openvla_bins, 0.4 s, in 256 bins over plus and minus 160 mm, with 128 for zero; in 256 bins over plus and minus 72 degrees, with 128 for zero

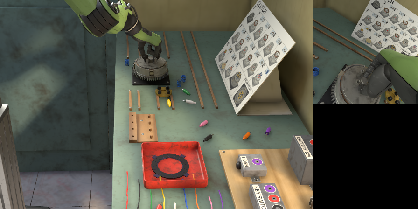R -22 -172 1674, 1 79 61, 100 -4 4, 10, tips 15 30 124, 16 64 125, 7 45 62, -10 43 56. Base. Camera 814, 3 -85 -53

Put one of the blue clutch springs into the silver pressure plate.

127 113 119 127 128 124 32 128 127 128 128 129 128 128 127 136 128 125 134 128 128 128
